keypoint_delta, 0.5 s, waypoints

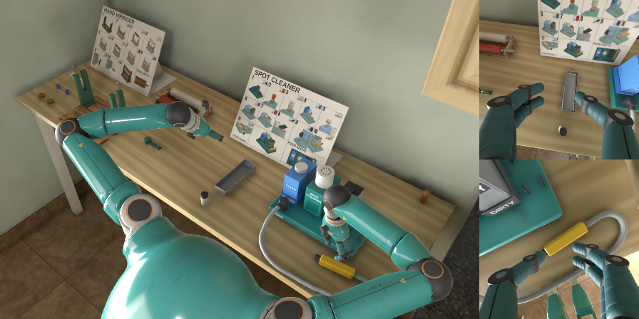R 285 1123 795, 12 99 3, 47 -3 -88, 40, tips 0 -29 146, 12 28 147, -12 28 146. L -93 974 1142, 34 78 53, 84 1 -55, 46, tips 0 32 145, 12 -31 147, -12 -31 146. Base. Camera 1219, 0 69 72, 100 0 0

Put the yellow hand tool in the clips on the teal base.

R513503482475500497530496537t500500499i500500499m500500501 L500500500496500502504501497t500500500i500499500m500500500 B500500500
